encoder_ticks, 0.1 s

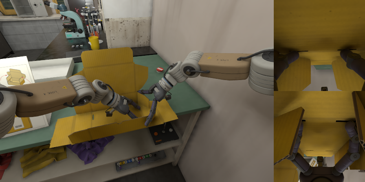R joints 102 27 -117 69 -31 45 -28, 512 -112 44, -3 70 -71, -100 -3 1, 126, tips 0 -95 131, 0 96 133. L joints 97 -7 -124 53 -13 32 1, 505 -117 15, 3 -71 -70, 100 5 0, 66, tips 0 42 146, 0 -41 147. Torso joints 381. Base. Head -12 38. Camera 120 -19 463, 77 -16 -62, -21 -98 0
3208,2356,722,2828,1690,2559,1724,126,0,-95,131,0,96,133,3152,1974,639,2648,1898,2414,2057,66,0,42,146,0,-41,147,381,0,0,2048,1912,2479

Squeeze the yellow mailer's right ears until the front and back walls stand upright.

3237,2324,702,2823,1660,2551,1733,126,0,-93,133,0,94,135,3148,1970,638,2650,1899,2405,2055,69,0,41,146,0,-45,148,381,0,0,2048,1913,2479
